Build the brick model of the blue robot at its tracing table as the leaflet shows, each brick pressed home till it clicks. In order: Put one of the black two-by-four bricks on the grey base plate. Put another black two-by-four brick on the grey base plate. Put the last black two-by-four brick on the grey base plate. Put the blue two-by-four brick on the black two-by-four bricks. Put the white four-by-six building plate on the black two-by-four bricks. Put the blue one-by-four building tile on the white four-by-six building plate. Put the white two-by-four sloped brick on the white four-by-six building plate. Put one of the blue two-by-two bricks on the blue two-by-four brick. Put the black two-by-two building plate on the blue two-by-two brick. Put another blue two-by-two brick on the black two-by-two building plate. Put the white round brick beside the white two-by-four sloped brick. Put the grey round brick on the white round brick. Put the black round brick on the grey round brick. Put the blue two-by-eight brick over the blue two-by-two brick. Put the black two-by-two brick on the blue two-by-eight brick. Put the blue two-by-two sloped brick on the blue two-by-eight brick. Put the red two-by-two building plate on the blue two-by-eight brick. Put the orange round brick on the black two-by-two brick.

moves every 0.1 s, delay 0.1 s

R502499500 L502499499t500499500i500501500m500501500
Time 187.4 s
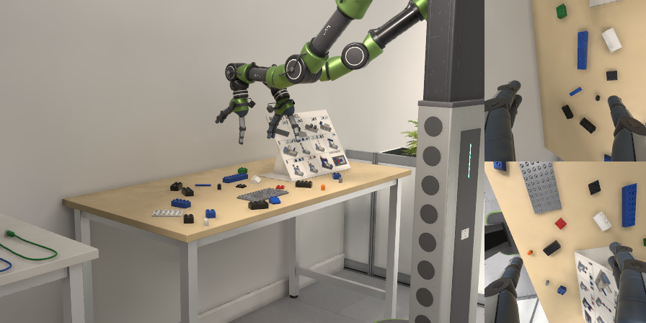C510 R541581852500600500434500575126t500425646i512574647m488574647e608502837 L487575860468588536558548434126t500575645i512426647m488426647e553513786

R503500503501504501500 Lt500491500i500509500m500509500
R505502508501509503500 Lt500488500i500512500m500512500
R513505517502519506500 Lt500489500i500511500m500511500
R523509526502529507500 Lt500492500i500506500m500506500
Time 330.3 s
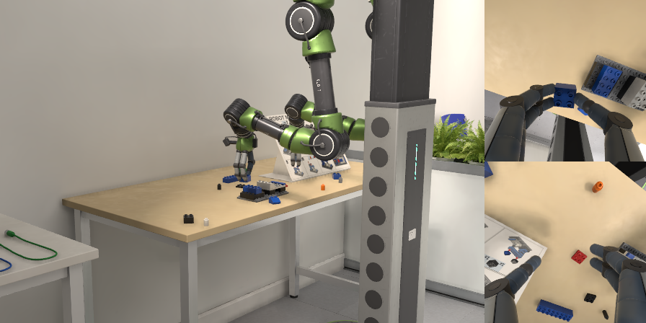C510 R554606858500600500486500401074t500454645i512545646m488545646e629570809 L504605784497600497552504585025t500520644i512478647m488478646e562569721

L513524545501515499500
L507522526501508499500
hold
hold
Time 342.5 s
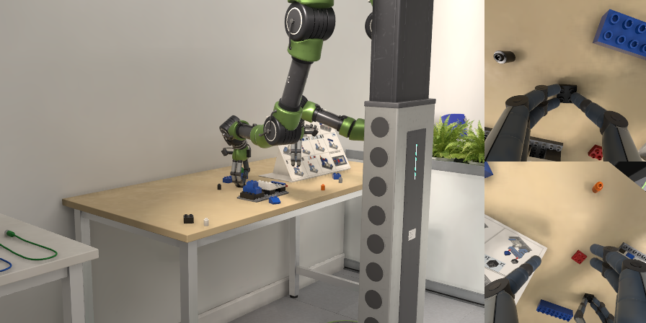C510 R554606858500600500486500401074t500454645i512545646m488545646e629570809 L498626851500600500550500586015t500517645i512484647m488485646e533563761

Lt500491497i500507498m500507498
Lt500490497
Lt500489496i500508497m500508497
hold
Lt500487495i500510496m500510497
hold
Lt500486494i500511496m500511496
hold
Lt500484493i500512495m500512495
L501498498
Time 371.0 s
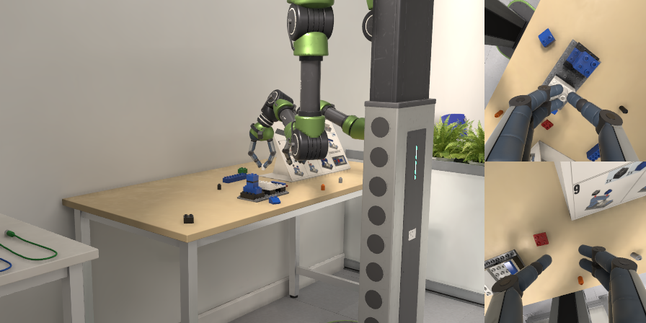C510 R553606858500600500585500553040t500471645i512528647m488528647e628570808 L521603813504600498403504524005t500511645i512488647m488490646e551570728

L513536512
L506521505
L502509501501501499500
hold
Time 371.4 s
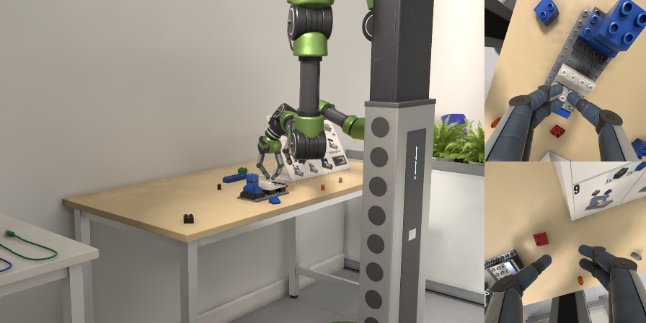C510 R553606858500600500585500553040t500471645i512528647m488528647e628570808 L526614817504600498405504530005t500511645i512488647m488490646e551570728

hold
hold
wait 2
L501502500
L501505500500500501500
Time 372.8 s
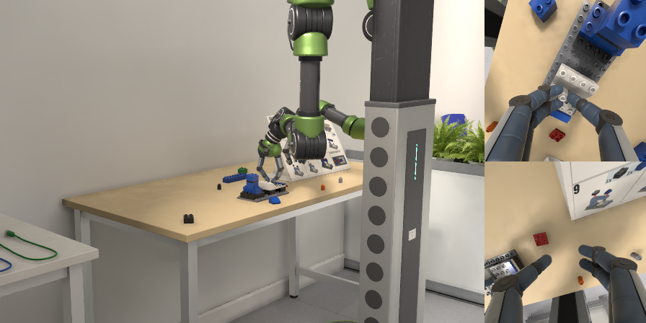C510 R554606858500600500585500553040t500471645i512528647m488528647e628570808 L526616817504600498405504530005t500511645i512488646m488490646e551570728

L502500501t500494498i500506498m500503499
L501500501t500494497i500507498m500504498
L500500501t500493497
L499501500
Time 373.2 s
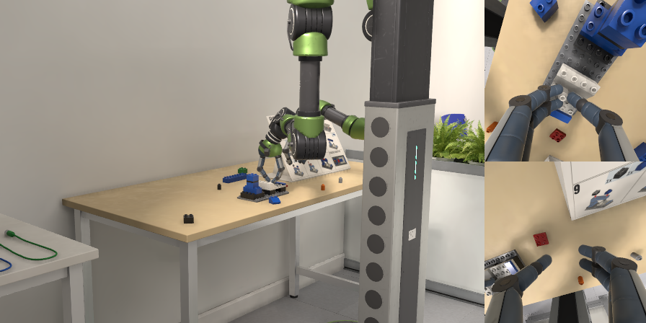C510 R553606858500600500585500553040t500471645i512528647m488528647e628570808 L526617817504600498405504530005t500511645i512488647m488490646e551570728

L500502499
L500503499
hold
L500503499
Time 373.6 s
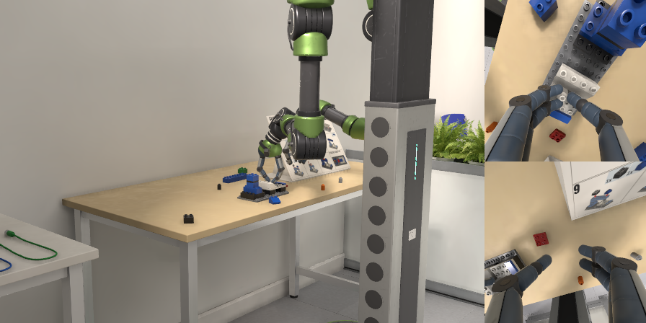C510 R554606858500600500585500553040t500471645i512528647m488528647e628570808 L526617818504600498405504530005t500511645i512488647m488490646e551570728

hold
L500501499
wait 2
L500500499t500497499i500504499m500502499
L500498499t500501500i500501500m500501500
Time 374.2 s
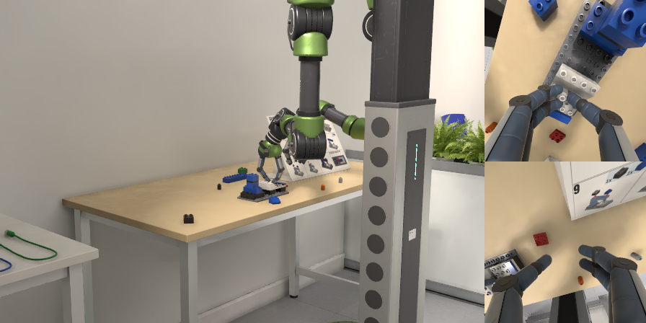C510 R553606858500600500585500553040t500471645i512528647m488528647e628570808 L526617818504600498405504530005t500511645i512488647m488490646e551570728

L501496499t500502500i500498500m500499500
L501494499t500503500i500497500m500497500
L501491499t500503500i500496500m500496500
L501488499t500507500i500493500m500492500
L502488498501500502500i500495499
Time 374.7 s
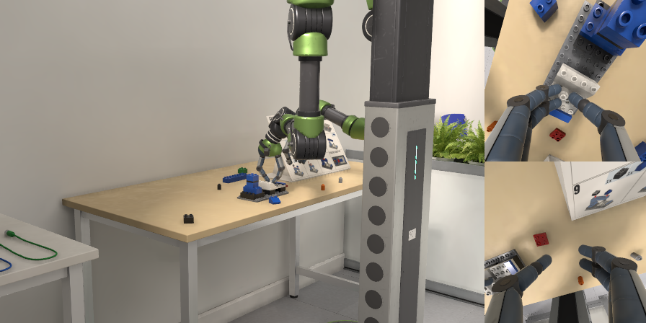C510 R553606858500600500585500553040t500471645i512528647m488528647e628570808 L526616818504600498405504530011t500514645i512485647m488487646e551570728

L504490498502500504500
L504494498502500504500i500499500
L503496498t500501500
hold
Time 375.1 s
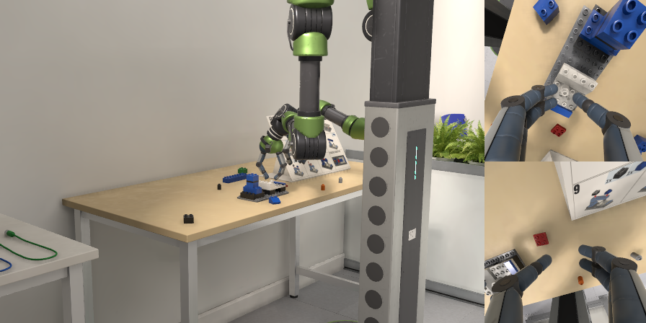C510 R553606858500600500585500553040t500471645i512528647m488528647e628570808 L527613817501600500405501530022t500520645i512481646m488481646e551570727

hold
hold
L500500500t500496500i500505500m500504500
Lt500495500
Li500506500m500504500
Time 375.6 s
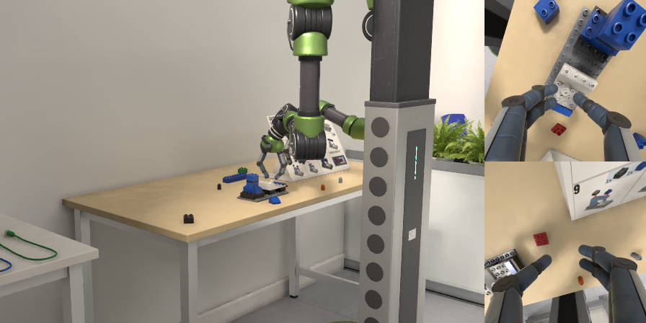C510 R553606858500600500585500553040t500471645i512528647m488528647e628570808 L527612817500600500405500530022t500520645i512481647m488481646e551570727

Lt500495500i500506500m500504500
Lt500495500i500506500m500504500
Lt500495500i500506500m500504500
L500501499t500495500i500506500m500505500
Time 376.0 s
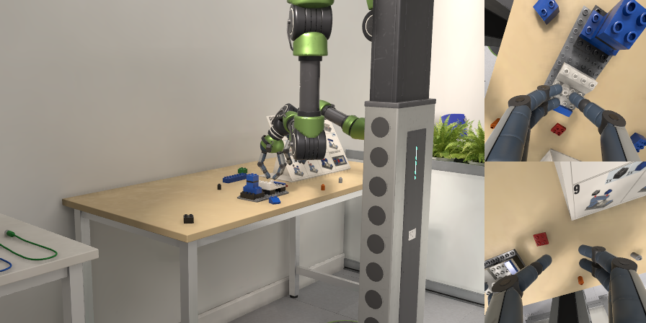C510 R553606858500600500585500553040t500471645i512528647m488528647e628570808 L527613817500600500405500530010t500514645i512488647m488486646e551570727

L500503499t500495500i500506499m500504500
L500505499t500495500m500505500
L500506499t500496500i500503500m500505500
L501507499m500505500
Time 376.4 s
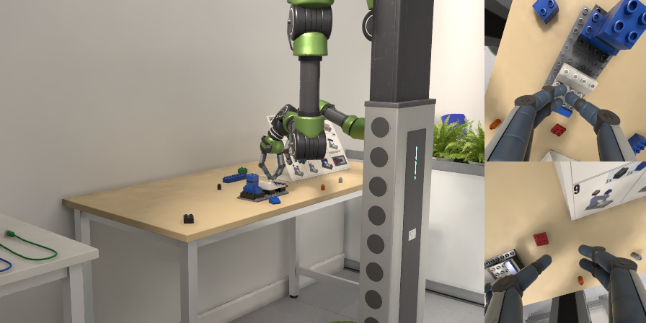C510 R553606858500600500585500553040t500471645i512528647m488528647e628570808 L527613817500600500405500530000t500508645i512494646m488491646e551570727

L501507499t500497499i500502499m500502499
L501507499t500488494i500510495m500508496
L501508499t500479488i500518491m500515492
Lt500474483i500522488m500520489
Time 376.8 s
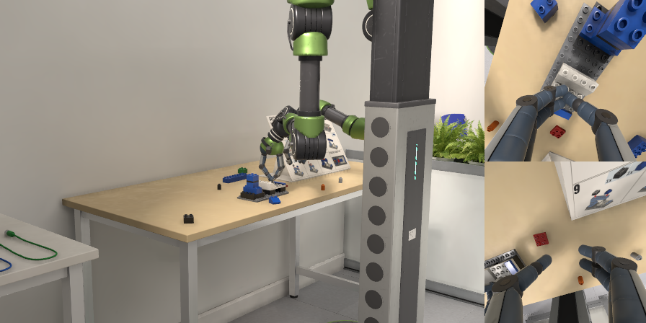C510 R553606858500600500585500553040t500471645i512528647m488528647e628570808 L527615817500600500405500530000t500504644i512496646m488495646e551570726

hold
Lt500479486
Lt500481488
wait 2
R509500494500493500500i500499500 L502494498
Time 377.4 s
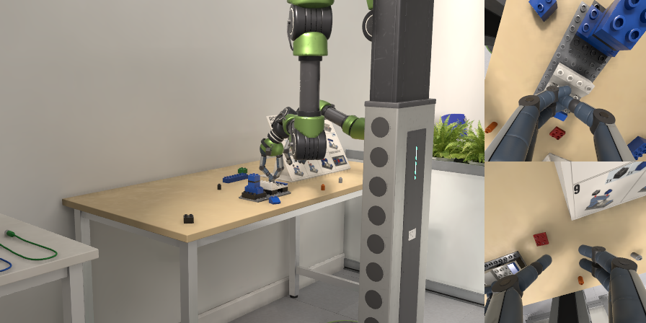C510 R553606858500600500585500553040t500471645i512528647m488528647e628570808 L527616817500600501405500530000t500498641i512500645m488498644e551570726

R518500488500484500500t500504499i500497499m500497499 L502486498m500516491
R527500482501472501500t500501500i500499500m500499500 L501484499t500483489i500516491m500514492
R531499480502464503500t500503500i500497500m500497500 L501485498t500489493i500510494m500509495
R521499487508461508500t500499500i500501500m500500501 L500479493t500494497i500506497m500504498
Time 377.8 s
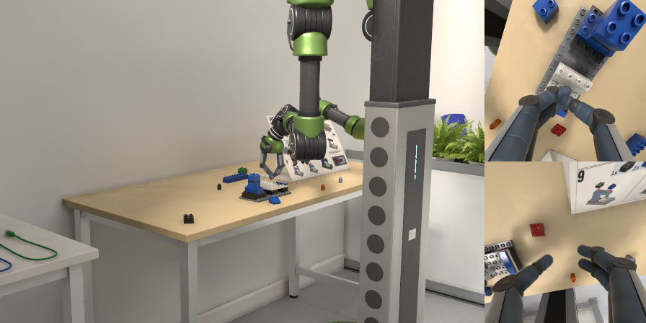C510 R559606855500600501574500567037t500473645i512527646m488527646e630570806 L527612817500600500405500530000t500498641i512500645m488498644e551570727

R508499497513461513500t500499500 L500471482500502500500t500501500i500501500m500499500
R498500505519462515500i500501500m500501500 L499469460500505500500t500505502i500497502m500496502
R495500511523463515500 L498476436500508500500
R497501513526463512500 L497488417499509500500t500504501
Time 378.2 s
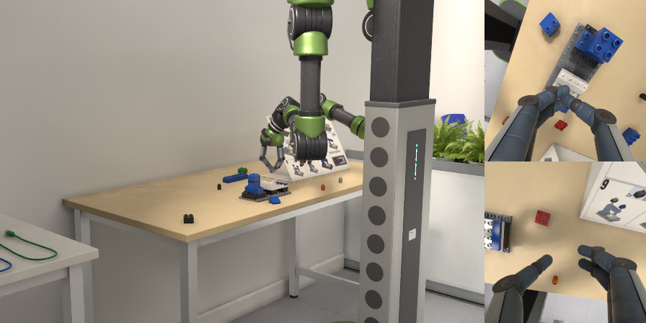C510 R561606854485598512541495591038t500472645i512527646m488527647e634569802 L527605811500600500406500533000t500501642i512498646m488495645e551570723

R501500514528463508500 L497498407500507501500i500498500
R506501515529463504500 L497505405
R510501516529463500500 L497508409t500503501
R514502517528462496500 L498507424t500503501i500497501m500498500
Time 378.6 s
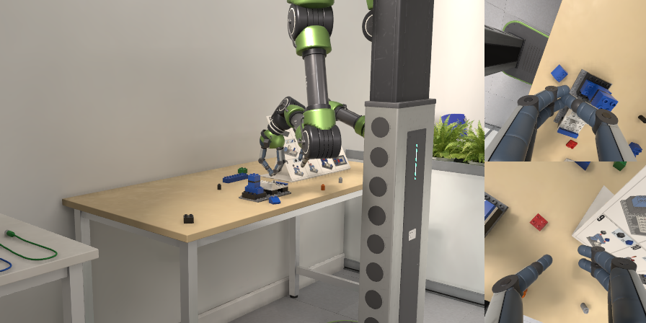C510 R561606859468590530505470595038t500472645i512527646m488527647e637568798 L525604783500600501408500540000t500502642i512498646m488495646e556563696

R518502516527462493500 L499505442499499500500
R522502515526462489500 L500503464t500504501
R525502513524461486500 L500502481i500497501
R527502511522461483500
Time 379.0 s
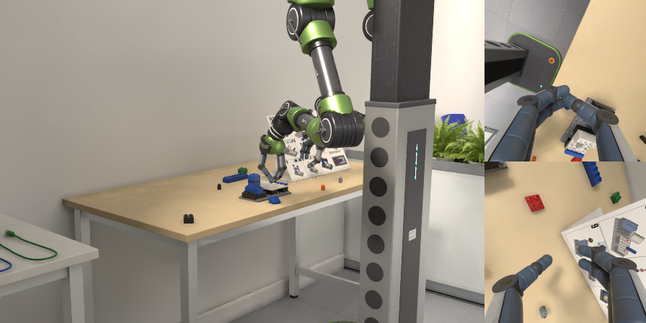C510 R567607865459582541462444574038t500472645i512527646m488527647e642567794 L524606765500600500408500539000t500503642i512498646m488493646e569551677

R530502509519461480500 L500500498500500500500i500496501m500501500
R533503507516461478500
R535503505513462475500 L500500500t500501500
R538503502509462474500 Lt500490495i500508496m500508496
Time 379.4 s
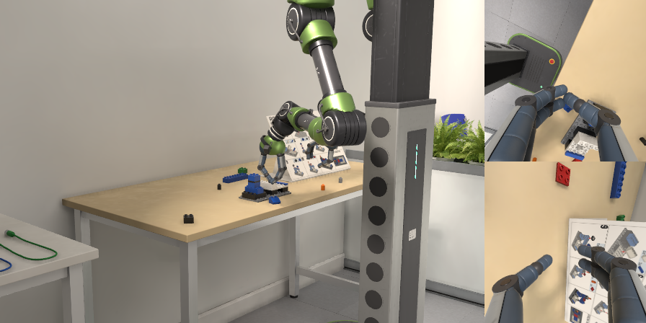C510 R576607867459582540430444544038t500472645i512527646m488527647e644566792 L524606765500600500408500539000t500506643i512494647m488494646e569551677

R539503500506463472500 Lt500480488i500517491m500516492
R541503497502463471500 Lt500476485i500521488m500520489
R541503493499464471500 Lt500484491i500514493m500514494
R541503489494464471500 Lt500493497i500508497m500507497
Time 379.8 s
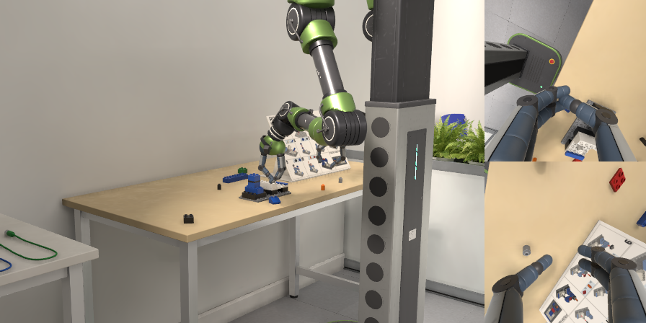C510 R588609867470590531406466507038t500472645i512527646m488527647e646565789 L524606765500600500408500539000t500499639i512499644m488498644e569551677

R540503486490464472500 Lt500499500i500502499m500502499
R538503483485465474500 Lt500505502i500498501m500497501
R534504484483465476500 Lt500506503i500497502m500496502
R520506499486463482500 Lt500506502i500497501
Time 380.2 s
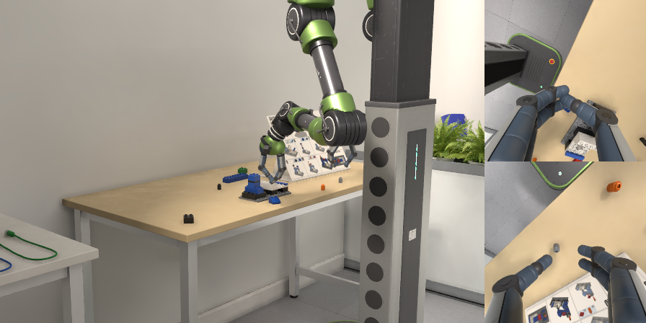C510 R600610862489599512404493473038t500472645i512527646m488527647e647565788 L524606765500600500408500539000t500501641i512497645m488496645e569551677

R506508517491462488500 Li500498501
R494512529496468494500
R489514530499477497500 Lm500499500
R491512522 Lt500491496i500508496m500507496
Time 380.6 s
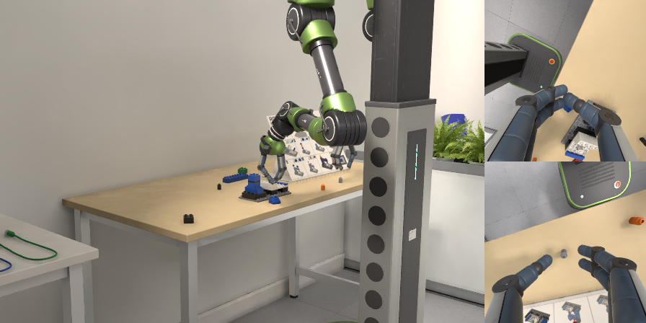C510 R603612866500600500420500440038t500472645i512527646m488527647e644565789 L524606765500600500408500539000t500506642i512495647m488494647e569551677

Lt500480489i500516491m500516491
Lt500476485i500520488m500519489
Lt500484490i500514492m500513493
Lt500493497i500508497m500507497
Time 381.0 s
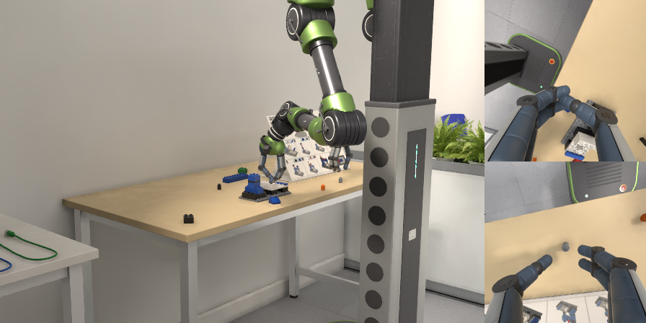C510 R601615870501600500425500434038t500472645i512527646m488527647e641567791 L524606765500600500408500539000t500498639i512499644m488498644e569551677

Lt500499500i500503499m500502499
Lt500505503i500498502m500497502
Lt500507503i500497502m500496502
R500500500
L500500500
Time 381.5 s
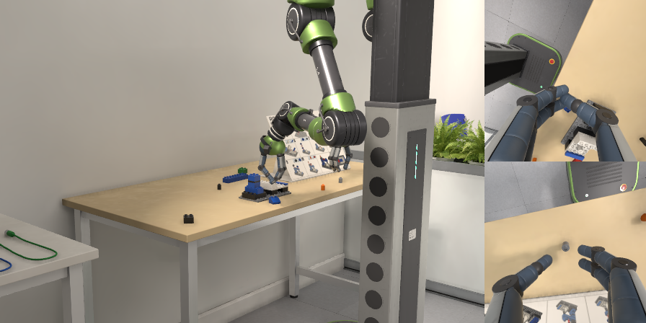C510 R601615870500600500425501434038t500472645i512527646m488527647e641567791 L524606765500600500408500539000t500502641i512496646m488495646e569551677

hold
hold
R500506500t500504500i500495500m500495500 Lt500490495i500508496m500509496
R500513500 Lt500480488i500517490m500517491
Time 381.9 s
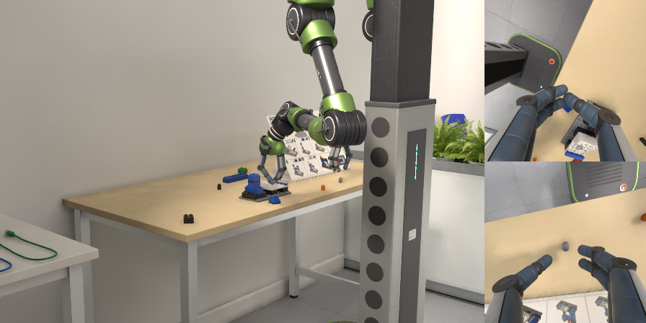C510 R601615870500600500425501434038t500472645i512527646m488527647e641567791 L524606765500600500408500539000t500506643i512495647m488494646e569551677

R500519500t500504500m500495500 Lt500477485i500520488m500520489
R500522500t500504500i500495500m500495500 Lt500485490i500514492m500513493
R500522500t500504500i500496500m500495500 Lt500493496i500507496m500507496
R500520499t500504500i500496500m500495500 Lt500499500i500502500m500501500
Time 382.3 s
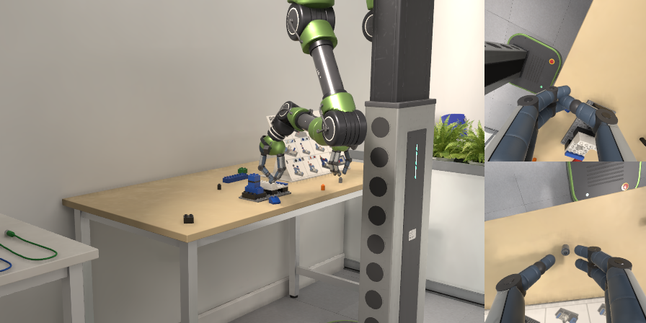C510 R601620870501600500425501434027t500477645i512521646m488521647e641567791 L524606765500600500408500539000t500499639i512499644m488498644e569551677

R500515499t500504500i500495500m500495500 Lt500505503i500497502m500496502
R500510500t500504500m500495500 Lt500507503i500496502m500496502
Rt500504500i500496500m500495500 Lm500496501
Rt500504500i500495500m500495500 Lm500497501
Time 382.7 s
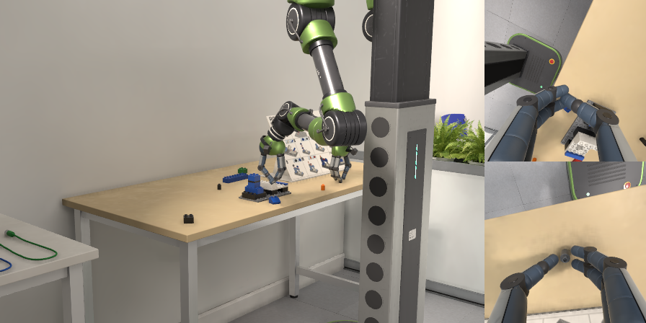C510 R601625870501600500425501434016t500482645i512516646m488515647e642567791 L524606765500600500408500539000t500504641i512496646m488495646e569551677

Rt500504500m500495500 Lt500503501
Rt500504500i500495500m500495500 Lt500496499i500504499m500504499
Rt500504500i500495500m500495500 Lt500485493i500513494m500512494
Rt500499500i500495500m500495500 Lt500476486i500520489m500520489
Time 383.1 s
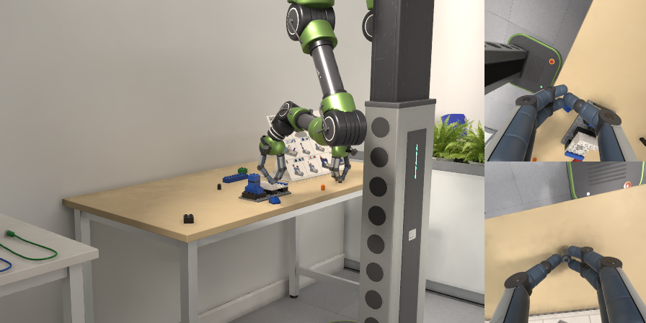C510 R601625870500600500425501434008t500486645i512512647m488510647e641567791 L524606765500600500408500539000t500505642i512496646m488494646e569551677

Rt500502499i500499499m500498499 Lt500480488i500518490m500517491
Rt500506498i500497498m500497498 Lt500489494i500511494m500510495
Rt500509497i500497498m500496498 Lt500496498i500506497m500504498
Ri500496498m500496498 Lt500502501i500501500m500499500
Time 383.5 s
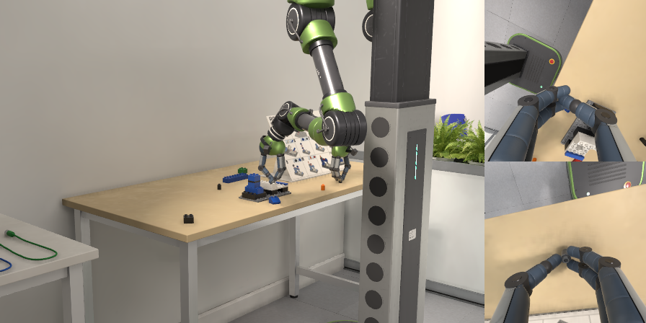C510 R601625870500600500425501434006t500487645i512511646m488509646e641567791 L524606765500600500408500539000t500499640i512499645m488498644e569551677

Ri500494498m500495498 Lt500506503i500497502m500496502
Ri500493498
Lt500505502i500498501
hold
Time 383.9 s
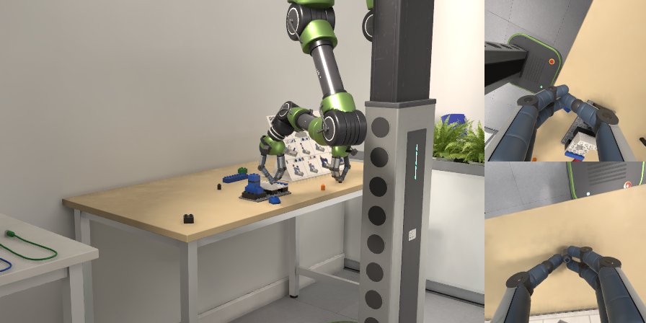C510 R601625870500600500425501434005t500488645i512511647m488508646e642567791 L524606765500600500408500539000t500502642i512496647m488494646e569551677

hold
R496488496500497501500 Li500499500
R489476491500493501500 Lt500496498i500503498m500504498
R474467481499484501500 Lt500486492i500512494m500512494
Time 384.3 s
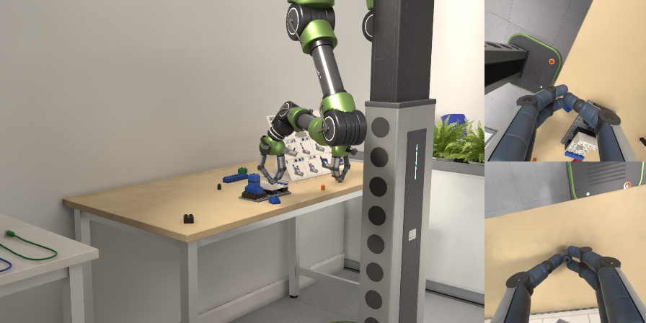C510 R600624870500600500426500433005t500488645i512511647m488508646e642567791 L524606765500600500408500539000t500506643i512495647m488494646e569551677

R460465471499476500500 L500500500t500477485i500519489m500519489
R449469463499470500500 Lt500484490i500514492m500514493
R443473458498466501500 Lt500493496i500508496m500508496
R440477456498465501500 Lt500499500i500502499m500502499
